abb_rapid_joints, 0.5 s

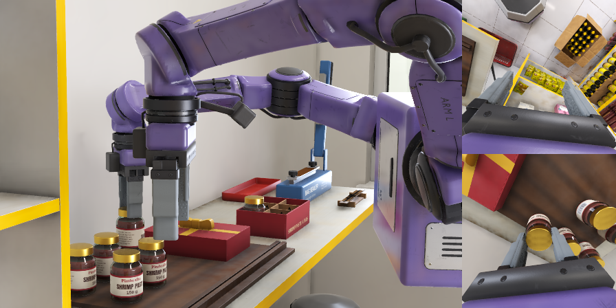R joints 109 47 68 78 -44 -103 34, 590 -306 966, 0 0 -100, -45 90 0, 46. L joints 164 46 29 115 -21 -94 67, 427 252 1075, 0 0 -100, 0 100 0, 94. Torso joints 721. Base. Camera 294 1179 1290, 6 -99 -14, -100 -7 1
T_ROB_R: MoveAbsJ [108.8,46.8,68.4,78.0,-44.1,-102.7,33.8], vmax, fine, tool0;
T_ROB_R: g_MoveTo 46.4;
T_ROB_L: MoveAbsJ [163.7,45.8,29.4,115.4,-20.8,-93.7,67.1], vmax, fine, tool0;
T_ROB_L: g_MoveTo 94.0;
Set_torso [720.7];
Set_base [0.0,0.0,0.0];

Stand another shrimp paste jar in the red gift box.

T_ROB_R: MoveAbsJ [122.1,63.8,66.0,92.2,-39.2,-116.3,38.2], vmax, fine, tool0;
T_ROB_R: g_MoveTo 36.1;
T_ROB_L: MoveAbsJ [163.8,45.9,29.4,115.4,-20.7,-93.8,67.1], vmax, fine, tool0;
